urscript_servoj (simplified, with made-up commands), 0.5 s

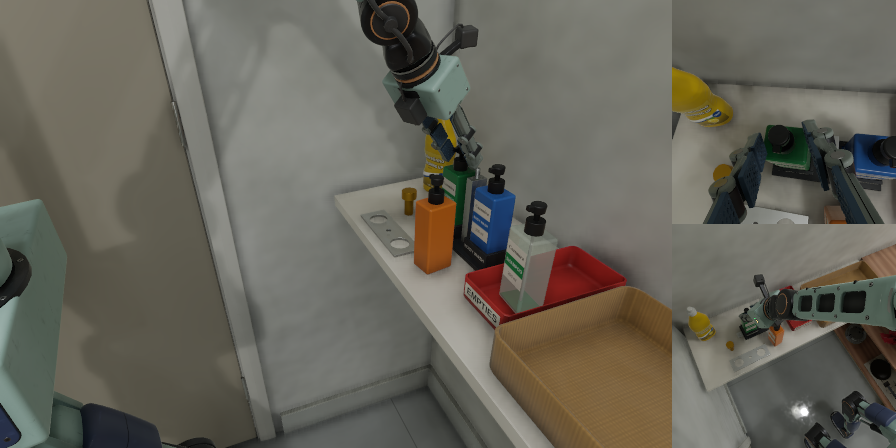R joints -18 38 -7 103 46 4 -43, 675 146 159, 57 13 -81, 22 -98 0, 41. Torso joints 352. Camera 213 -367 421, 36 79 -50, 89 -44 -6
servoj([-0.3146, 0.6707, -0.1156, 1.7940, 0.8011, 0.0749, -0.7536])
rq_move(180)
set_torso([0.352])

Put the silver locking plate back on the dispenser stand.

servoj([-0.5493, 0.5888, -0.3873, 1.8405, 0.6470, 0.3109, -0.7854])
rq_move(135)
